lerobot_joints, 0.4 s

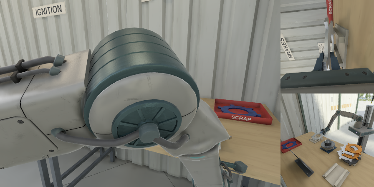R joints 34 71 27 84 -74 -57 106, 779 -25 62, 79 61 -1, -1 0 -100, 17. Torso joints 511. Base. Camera 287 -326 370, 56 79 -27, 81 -58 -2
{"j1.pos": 34.3, "j2.pos": 71.3, "j3.pos": 26.7, "j4.pos": 84.0, "j5.pos": -73.8, "j6.pos": -56.6, "j7.pos": 106.3, "grip.pos": 16, "t1.pos": 511.2, "forward.pos": 0.0, "left.pos": 0.0, "turn_left.pos": 0.0}

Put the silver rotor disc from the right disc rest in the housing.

{"j1.pos": 34.3, "j2.pos": 70.9, "j3.pos": 26.7, "j4.pos": 84.3, "j5.pos": -73.6, "j6.pos": -56.6, "j7.pos": 105.9, "grip.pos": 0, "t1.pos": 511.7, "forward.pos": -0.1, "left.pos": 0.0, "turn_left.pos": 0.0}
